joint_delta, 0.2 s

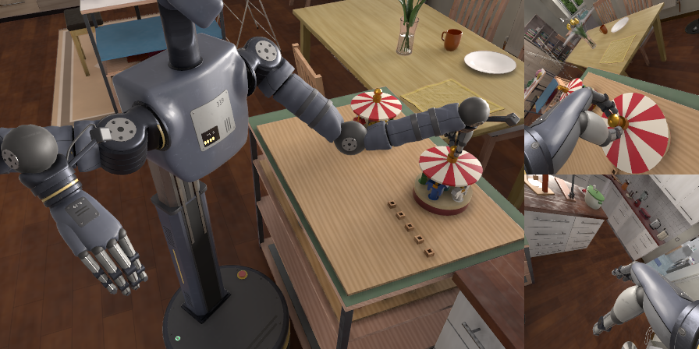R joints 68 124 -36 132 112 -71 20, 304 -409 1329, 0 0 -100, 100 0 0, 96, tips 15 -12 123, 21 106 124, 4 106 125, -13 107 122, -28 104 102. L joints 52 11 26 63 -54 -107 73, 553 541 1074, 0 -1 -100, 47 -88 1, 25, tips 16 -26 124, 24 -66 125, 7 -67 125, -10 -43 56, -22 -42 51. Torso joints 847. Base. Camera 796 -569 1903, -51 54 -67, 76 65 -5

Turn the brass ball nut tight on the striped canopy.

R501501500500501499499500 L586518532341450446705500t500499500i500499500m500500500r500500501l501501501 B500500500
